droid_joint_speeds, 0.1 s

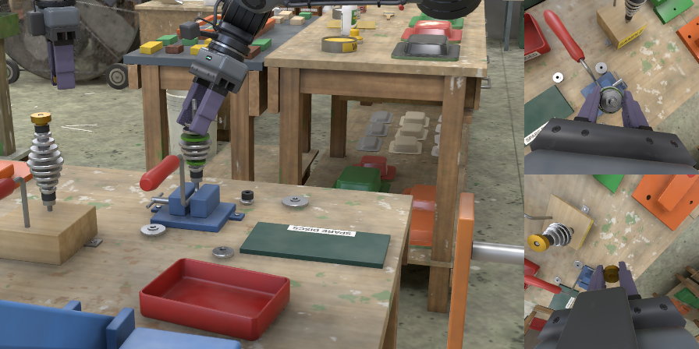R joints 102 62 -125 127 -67 -9 -161, 345 -303 232, 0 0 -100, -73 -68 0, 27. L joints 53 16 -93 113 -58 -58 -62, 319 -85 166, 35 -36 -87, -71 -70 0, 40. Torso joints 628. Base. Camera 1508 345 513, -91 -24 -33, -25 97 0

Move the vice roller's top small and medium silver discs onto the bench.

[0.00, 0.00, 0.00, 0.00, 0.00, 0.00, 0.00, 1.00, 0.03, -0.09, 0.24, 0.14, -0.63, 0.01, 0.49, 0.69, 0.000, 0.000, 0.000, 0.00]
